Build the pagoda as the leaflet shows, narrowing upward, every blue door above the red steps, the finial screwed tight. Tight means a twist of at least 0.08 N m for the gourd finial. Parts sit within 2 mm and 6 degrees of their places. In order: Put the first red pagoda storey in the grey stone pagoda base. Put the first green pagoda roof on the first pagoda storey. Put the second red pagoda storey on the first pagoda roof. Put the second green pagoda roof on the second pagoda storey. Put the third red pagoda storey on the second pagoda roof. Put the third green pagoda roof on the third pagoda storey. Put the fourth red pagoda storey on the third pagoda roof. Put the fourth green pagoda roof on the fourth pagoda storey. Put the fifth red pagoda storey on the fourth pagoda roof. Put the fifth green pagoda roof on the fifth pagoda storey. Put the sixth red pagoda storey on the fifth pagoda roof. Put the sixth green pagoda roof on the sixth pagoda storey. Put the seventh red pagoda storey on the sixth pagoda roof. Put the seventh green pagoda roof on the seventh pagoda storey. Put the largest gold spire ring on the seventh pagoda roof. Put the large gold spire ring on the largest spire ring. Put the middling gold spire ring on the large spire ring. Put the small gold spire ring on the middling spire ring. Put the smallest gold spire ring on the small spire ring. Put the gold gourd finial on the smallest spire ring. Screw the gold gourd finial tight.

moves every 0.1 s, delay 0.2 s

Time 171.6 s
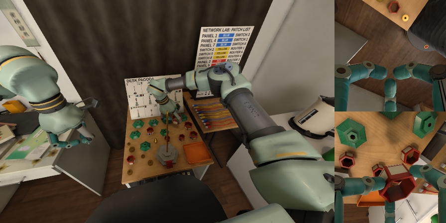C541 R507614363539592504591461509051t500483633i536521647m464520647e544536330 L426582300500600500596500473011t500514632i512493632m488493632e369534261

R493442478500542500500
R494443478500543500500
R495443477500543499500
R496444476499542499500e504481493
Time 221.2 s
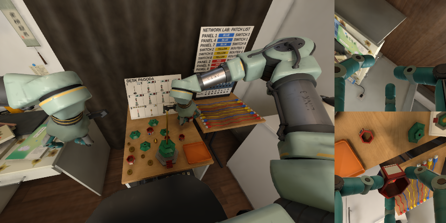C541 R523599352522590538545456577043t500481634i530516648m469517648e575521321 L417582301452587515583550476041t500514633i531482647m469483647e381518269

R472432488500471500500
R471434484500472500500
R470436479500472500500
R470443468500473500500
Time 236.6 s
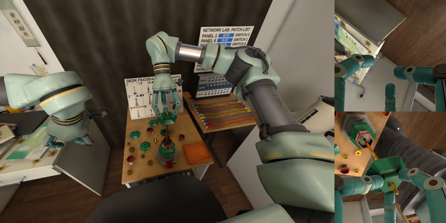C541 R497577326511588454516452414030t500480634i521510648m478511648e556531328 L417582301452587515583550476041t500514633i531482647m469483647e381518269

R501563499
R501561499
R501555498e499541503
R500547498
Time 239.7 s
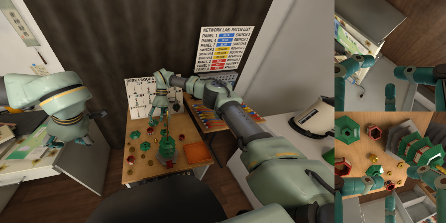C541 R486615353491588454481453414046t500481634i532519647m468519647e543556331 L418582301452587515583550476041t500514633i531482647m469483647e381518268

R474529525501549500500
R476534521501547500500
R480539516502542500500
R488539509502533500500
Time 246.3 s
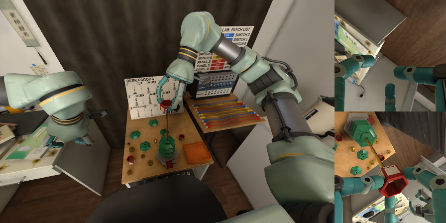C541 R499562326466589469434454440039t500480634i527515648m472515647e579542326 L417582301452587515583550476041t500514633i531482647m469483647e381518269

R500562498
R500568498
R500571498
R500570498
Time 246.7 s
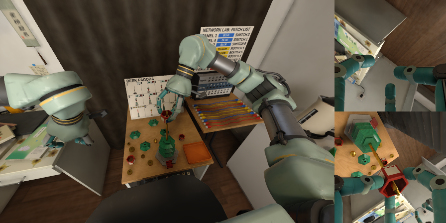C541 R499578326466589469435454440039t500480634i527515648m472515647e581551326 L417582301452587515583550476041t500514633i531482647m469483647e381518269

R500561498
R500549499
R500532499
R500520499
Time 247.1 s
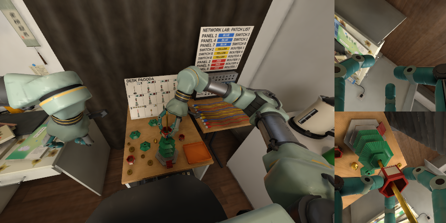C541 R498602326466589469435454440039t500480634i527515648m472515647e584566325 L417582301452587515583550476041t500514633i531482647m469483647e381518269

R500511499
R500508499
R500507499
R500506499
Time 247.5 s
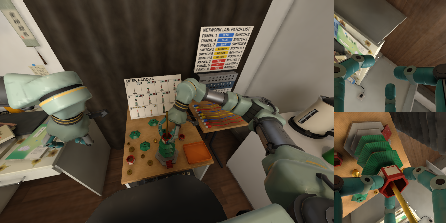C541 R498611326466589469435454440039t500480634i527515648m472515647e584571323 L417582301452587515583550476041t500514633i531482647m469483647e381518269

hold
hold
hold
Ri506503500m494503500
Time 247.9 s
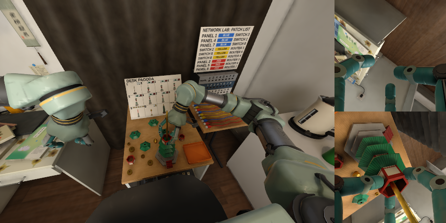C541 R498613326466589469435454440039t500481634i527515647m472515647e585573323 L417582301452587515583550476041t500514633i531482647m469483647e381518269

hold
Ri506503500m495503500
Ri504502500m496502500
R500499498i500501500m499501500
Ri499500500m501500500
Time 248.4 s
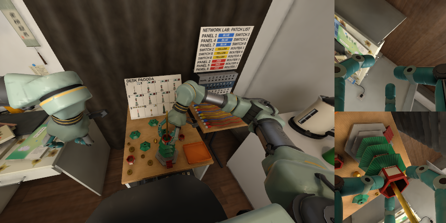C541 R498614326466589469435454440047t500481634i533518647m467518647e585573323 L417582301452587515583550476041t500514633i531482647m469483647e381518269

hold
Ri499499500
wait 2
R502489501
R506479505
R516472518
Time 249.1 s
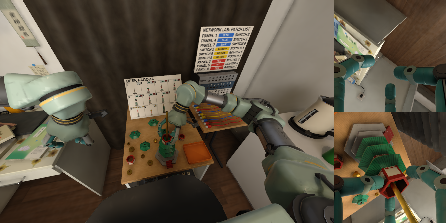C541 R499613326466589469435454440047t500481634i532518647m467518647e585572323 L417582301452587515583550476041t500514633i531482647m469483647e381518269

R522476531t500499500
R514490548500504500500i500501499
R497505558500508500500
R480518560500516499500m500501499
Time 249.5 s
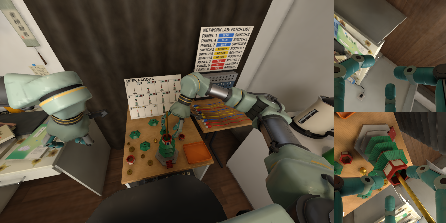C541 R504606333466589469435454440047t500481634i532518647m467518647e587567323 L417582301452587515583550476041t500514633i531482647m469483647e381518269

R470522558501523499500
R467524552501529499500
R466524549501533500500
R466525547501535500500
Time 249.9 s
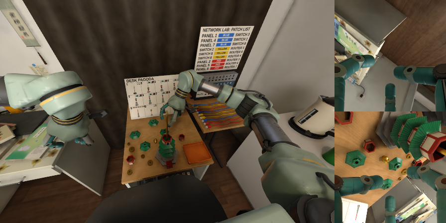C541 R496612356460589477422454457047t500480634i532519647m468519646e576568327 L417582301452587515583550476041t500514633i531482647m469483647e381518268

R465525546501537500500
R465528545501536500500
R465530544501535500500
R468535541501532500500
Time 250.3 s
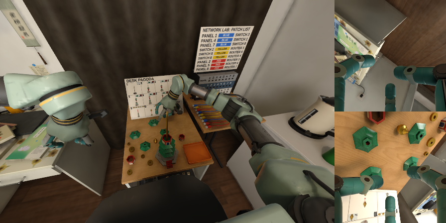C541 R486620370455589492412455487048t500480634i532519647m467519646e567573328 L417582301452587515583550476041t500514633i531482647m469483647e381518269

R472537536502528500500
R481537524502520500500
R490532512502513500500
R497522503
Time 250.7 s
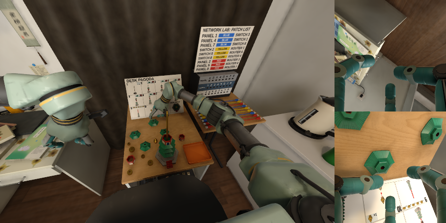C541 R475634386456589510413455520048t500480634i532519647m467519646e550581328 L418582301452587515583550476041t500514633i531482647m469483647e381518268

hold
hold
hold
hold
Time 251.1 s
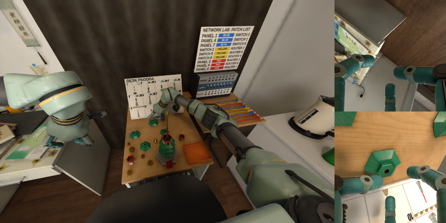C541 R474640387457589513414455524048t500480634i532519647m467519646e548584327 L417582301452587515583550476041t500514633i531482647m469483647e381518268

hold
R499503499499501499500
R498509499
R497516500
R496520500500500499500
R497519500
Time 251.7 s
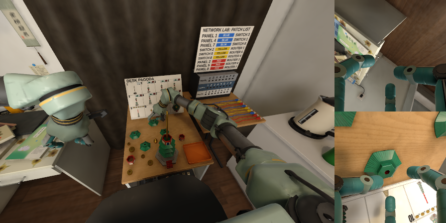C541 R473642387457590513414456525048t500480634i532519647m467519646e545585327 L417582301452587515583550476041t500514633i531482647m469483647e381518268

R498515499
R499508498500500500500
hold
hold
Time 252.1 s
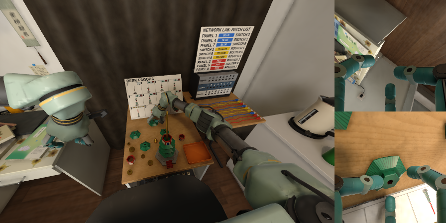C541 R472648388458590512414456525048t500480634i532519647m467519646e542587326 L418582301452587515583550476041t500514633i531482647m469483647e381518268

R501499498
hold
Ri492495500m508495500
Rt500500501i495497502m505497502
Ri495497502m505497502
Ri494497501m506497501
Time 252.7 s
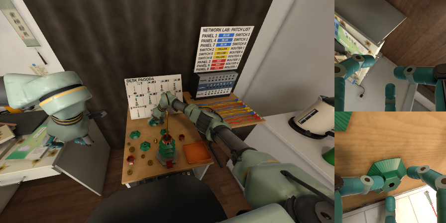C541 R472649388458590512414456525042t500481633i529517647m471517647e542587326 L417582301452587515583550476041t500514633i531482647m469483647e381518268

Ri492495500m507496500
Ri492495499m508495499
Ri491495498m508495499
Ri492496498m508495498
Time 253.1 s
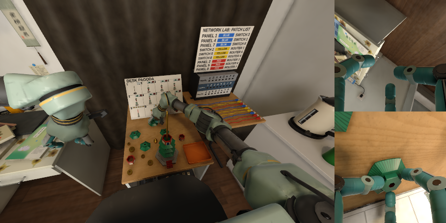C541 R472649388458590512414456526032t500482634i523513648m476514648e542587326 L417582301452587515583550476041t500514633i531482647m469483647e381518268

Ri491495497m509495498
Rm510495498
hold
hold
Rt500501499i491497498
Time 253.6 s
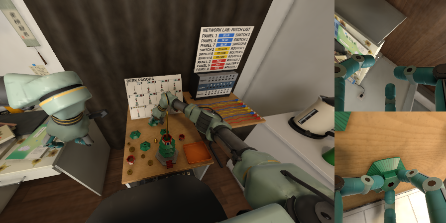C541 R472648388458590513414456525026t500480635i519510648m481510649e542587326 L417582301452587515583550476041t500514633i531482647m469483647e381518269

Rm508496497
hold
R501500499
R501499499
R501497499
R501496498
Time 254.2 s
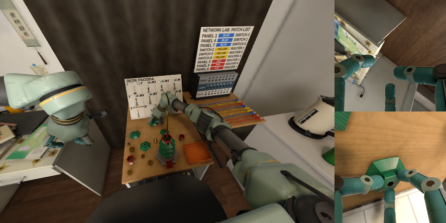C541 R472648388458590512414456525026t500480634i519509649m481510649e542587326 L417582301452587515583550476041t500514633i531482647m469483647e381518269

R501493498
R501488498
R502476496
R504463493
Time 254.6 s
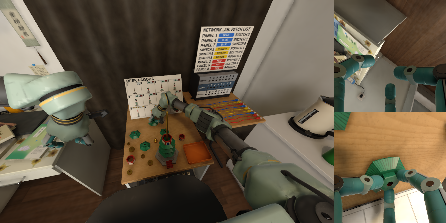C541 R472647388458590512414456526025t500480634i518509649m481509649e542587326 L417582301452587515583550476041t500514633i531482647m469483647e381518268

R506447485500499500500
R509436478500497500500
R512432472500488500500
R513434470500478501500
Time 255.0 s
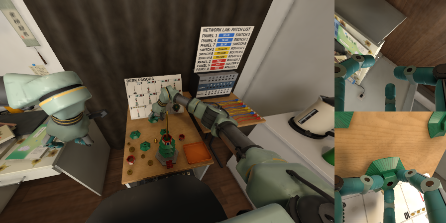C541 R473635385458590512414456525025t500480634i518509649m481509649e547582328 L418582301452587515583550476041t500514633i531482647m469483647e381518268

R513438469499469501500
R512441470499464501500
R512444471499461501500
R512446472499459501500
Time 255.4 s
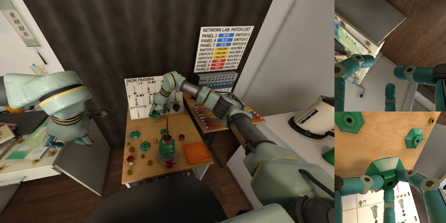C541 R478611374456590500410456499025t500480634i518509649m481509649e559568331 L417582301452587515583550476041t500514633i531482647m469483647e381518268

R511448472499458501500
R510449471499457501500
R510450471499457501500
R510451471499457501500
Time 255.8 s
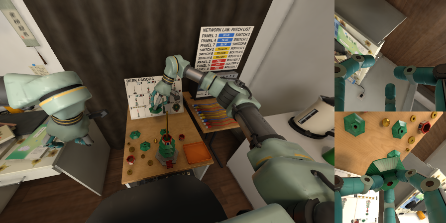C541 R481596365459589481419455462025t500480634i518509649m481509649e559558331 L417582301452587515583550476041t500514633i531482647m469483647e381518268

R510451470499457501500
R510452469499457501500
R511452467498458501500
R512453465499459500500
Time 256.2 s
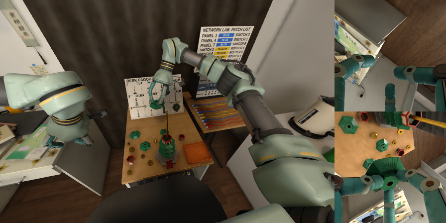C541 R486577354475589461452454426025t500480634i518509649m481509649e552539330 L417582301452587515583550476041t500514633i531482647m469483647e381518268

R513454460499460500500
R515458455499462500500
R518471450498465500500
R519486449499471500500
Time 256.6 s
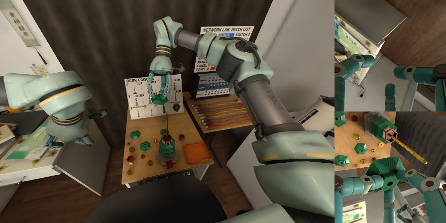C541 R490564344493588453486453413025t500480634i518509649m481509649e548526327 L418582301452587515583550476041t500514633i531482647m469483647e381518268

R517502458499481500500e519503501
R512510470499490500500
R507511485
hold
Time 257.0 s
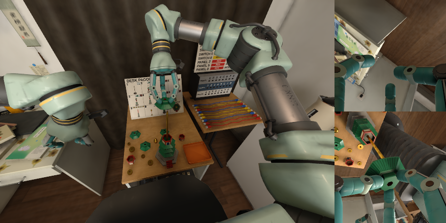C541 R496559328508588453514452413025t500480634i518509649m481509649e553519324 L417582301452587515583550476041t500514633i531482647m469483647e381518269

hold
hold
hold
R501501498500498500500
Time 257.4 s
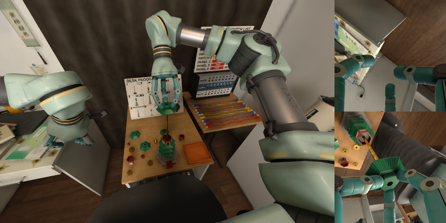C541 R497562326509587452515451414025t500480634i518509649m481509649e555522325 L417582301452587515583550476041t500514633i531482647m469483647e381518268

R501503498500496501500
R501506497500495501500
R501508497500496501500
R501511498
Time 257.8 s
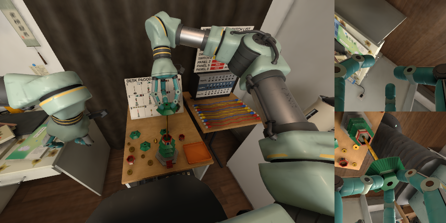C541 R497563326510587452518451415025t500480634i518509649m481509649e555522326 L417582301452587515583550476041t500514633i531482647m469483647e381518269

R501515498
R501523499
R501532499
R501544499
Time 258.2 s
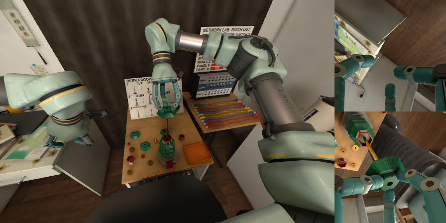C541 R497568325511587452520451415025t500480634i518509649m481509649e556526327 L417582301452587515583550476041t500514633i531482647m469483647e381518269

R501555499
R501562498
R501563498
R501557498
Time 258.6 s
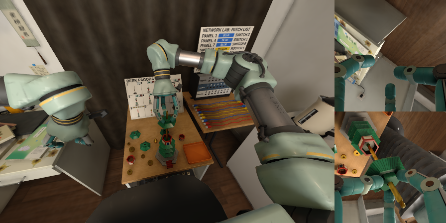C541 R497582326511587452520451415025t500480634i518509649m481509649e557534329 L417582301452587515583550476041t500514633i531482647m469483647e381518269

R501549499
R500536499
R500523499
R500513499
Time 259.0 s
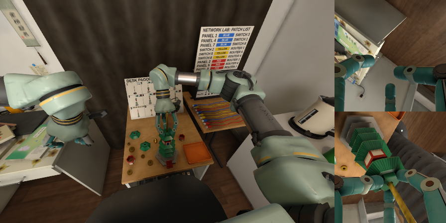C541 R497602325511587452520451415025t500480634i518509649m481509649e558548331 L417582301452587515583550476041t500514633i531482647m469483647e381518268

R501508499
hold
hold
hold
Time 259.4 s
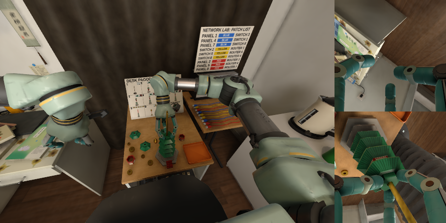C541 R497607325511587452520451415025t500480634i518509649m481509649e558553332 L417582301452587515583550476041t500514633i531482647m469483647e381518268

Ri507504500m493504500
Ri506503499m494503499
Ri506503499m494503499
R500499498t500499500i507504500m493504500
Ri504502501m496502501
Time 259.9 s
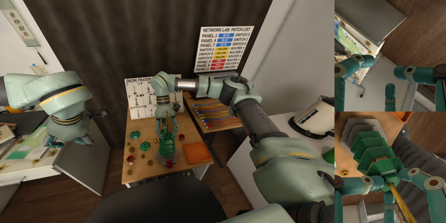C541 R497608326511587452520451415032t500481633i524512648m476512648e558553331 L417582301452587515583550476041t500514633i531482647m469483647e381518268

Ri502501501m498501501
Ri500500501m500500501
hold
Ri499500500m501500500
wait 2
R500489502e497496500 L509502504500498500500
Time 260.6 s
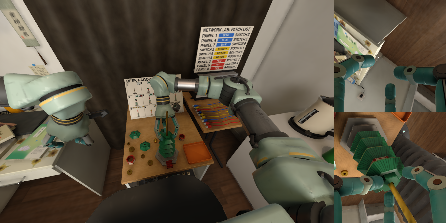C541 R497608325511587452520451415038t500480633i527514649m472514649e558553331 L417582301452587515583550476041t500514633i531482647m469483647e381518268

R499478508e493487500 L518505509500494500500
R496470526e482476500 L530512517500489500500
R497470543i500501499m500501499e474471499 L538519522500483499500
R511476555i501501498m500501498e477470498 L542530525500478499500
R531481555m500502498 L542539524500474498500
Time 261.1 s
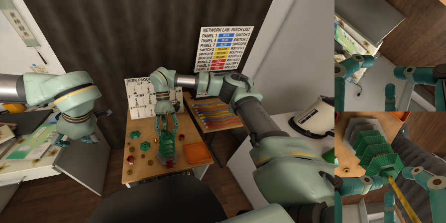C541 R496601330511587452520451415038t500480633i527514649m473514649e554547332 L424584305451587511585550482041t500514633i531482647m469483647e389521278

R553486543 L538547520500471498500
R567487527501499500500i501501499m499501499 L535550517501469498500
R575489506 L530554513501469499500e528559528
R576490489 L527555511501469499500
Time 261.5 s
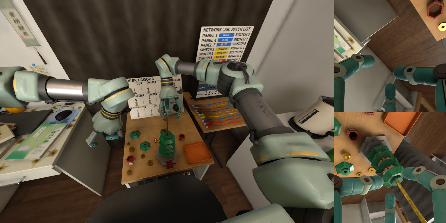C541 R504595346510587452520451415039t500480633i527515647m473515647e553540330 L436596312452588497588548505041t500514633i531482647m469483647e400530289

R571492472 L524558509501470499500
R564493459 L522559509501471498500e520552511
R556493447 L518559508501474498500e518549507
R550493439 L514556506501478498500e515547503
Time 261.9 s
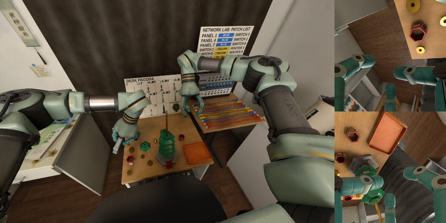C541 R532592345511588453521452415040t500480633i528516647m472516647e581536323 L446617316458588479579547540041t500514633i531482647m469483647e410554299

R543492436 L508547503501485499500e510541500
R537493438 L504537501502491499500e506533498
R528494448 L500522499
R520495459 L499509499501499500500
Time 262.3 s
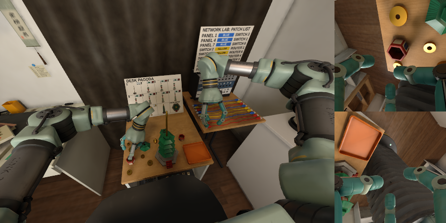C541 R549591325511588453521452415040t500480633i528516647m472516647e603537311 L451636319466589469567546558041t500514633i531482647m469483647e414568299

R511497475
hold
hold
hold
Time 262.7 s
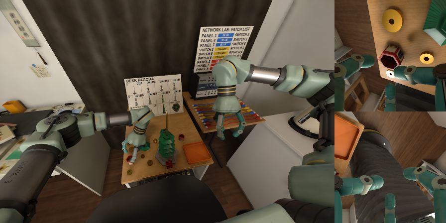C541 R556589313511588453521452415040t500480633i528516647m472516647e610539306 L451640319466589470566545560041t500514633i531482647m469483647e414570299

L500499499
hold
R498498498
hold
